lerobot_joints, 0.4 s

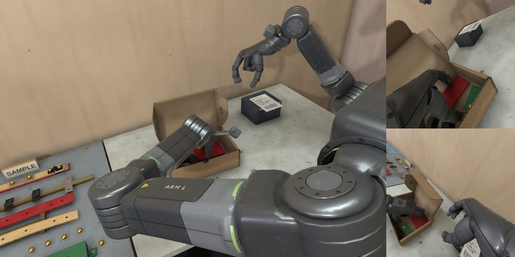R joints 45 27 -13 113 45 -101 30, 501 -183 247, 1 27 -96, 99 13 5, 40, tips 15 19 124, 24 74 126, 6 74 125, -10 40 66, -21 39 60. L joints 71 26 -92 92 46 -39 36, 515 -23 51, 11 -11 -99, -69 71 -16, 78, tips 15 0 124, 24 -93 125, 6 -93 125, -10 -40 66, -21 -39 60. Torso joints 312. Base. Camera -44 433 658, 66 -48 -58, -63 -77 -10
{"right_j1.pos": 45.0, "right_j2.pos": 27.2, "right_j3.pos": -13.4, "right_j4.pos": 113.2, "right_j5.pos": 45.1, "right_j6.pos": -100.9, "right_j7.pos": 30.3, "right_grip.pos": 41, "right_thumb_x.pos": 14.7, "right_thumb_y.pos": 19.4, "right_thumb_z.pos": 124.3, "right_index_x.pos": 23.9, "right_index_y.pos": 73.9, "right_index_z.pos": 125.5, "right_middle_x.pos": 6.3, "right_middle_y.pos": 74.3, "right_middle_z.pos": 124.9, "right_ring_x.pos": -10.1, "right_ring_y.pos": 40.1, "right_ring_z.pos": 66.5, "right_little_x.pos": -21.1, "right_little_y.pos": 38.7, "right_little_z.pos": 59.6, "left_j1.pos": 71.4, "left_j2.pos": 26.4, "left_j3.pos": -92.1, "left_j4.pos": 92.3, "left_j5.pos": 45.5, "left_j6.pos": -39.0, "left_j7.pos": 36.4, "left_grip.pos": 81, "left_thumb_x.pos": 14.9, "left_thumb_y.pos": -0.1, "left_thumb_z.pos": 124.4, "left_index_x.pos": 23.7, "left_index_y.pos": -93.4, "left_index_z.pos": 125.4, "left_middle_x.pos": 6.1, "left_middle_y.pos": -92.9, "left_middle_z.pos": 125.4, "left_ring_x.pos": -9.7, "left_ring_y.pos": -39.9, "left_ring_z.pos": 66.1, "left_little_x.pos": -21.1, "left_little_y.pos": -38.9, "left_little_z.pos": 59.6, "t1.pos": 311.6, "forward.pos": 0.0, "left.pos": 0.0, "turn_left.pos": 0.0}

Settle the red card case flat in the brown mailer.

{"right_j1.pos": 45.0, "right_j2.pos": 27.2, "right_j3.pos": -13.4, "right_j4.pos": 113.2, "right_j5.pos": 45.1, "right_j6.pos": -100.9, "right_j7.pos": 30.3, "right_grip.pos": 42, "right_thumb_x.pos": 14.8, "right_thumb_y.pos": 18.5, "right_thumb_z.pos": 124.2, "right_index_x.pos": 24.0, "right_index_y.pos": 73.5, "right_index_z.pos": 125.5, "right_middle_x.pos": 6.3, "right_middle_y.pos": 74.2, "right_middle_z.pos": 124.9, "right_ring_x.pos": -10.2, "right_ring_y.pos": 40.1, "right_ring_z.pos": 66.4, "right_little_x.pos": -20.8, "right_little_y.pos": 39.0, "right_little_z.pos": 59.7, "left_j1.pos": 71.4, "left_j2.pos": 27.0, "left_j3.pos": -91.5, "left_j4.pos": 93.0, "left_j5.pos": 44.8, "left_j6.pos": -39.8, "left_j7.pos": 37.4, "left_grip.pos": 81, "left_thumb_x.pos": 15.1, "left_thumb_y.pos": -0.4, "left_thumb_z.pos": 124.4, "left_index_x.pos": 23.6, "left_index_y.pos": -93.8, "left_index_z.pos": 125.3, "left_middle_x.pos": 6.1, "left_middle_y.pos": -93.1, "left_middle_z.pos": 125.4, "left_ring_x.pos": -9.8, "left_ring_y.pos": -39.9, "left_ring_z.pos": 65.3, "left_little_x.pos": -20.9, "left_little_y.pos": -38.8, "left_little_z.pos": 59.7, "t1.pos": 311.7, "forward.pos": 0.0, "left.pos": 0.1, "turn_left.pos": 0.0}
